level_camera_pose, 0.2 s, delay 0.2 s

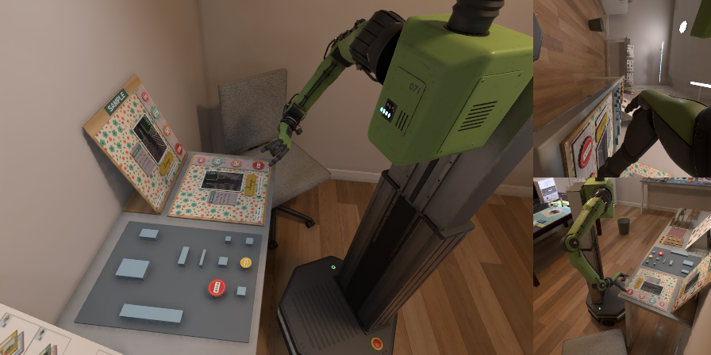R 30 692 828, -76 55 -34, 27 -21 -94, 74, tips 21 -15 122, 15 105 123, 6 43 74, -10 41 66. Base. Camera 761, 3 69 72, 100 -4 0
R507673457424555466527479406074t500500500i500500500m500500500r500500500 B500500500

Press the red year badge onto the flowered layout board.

R517662468433551446549475416072t494503501
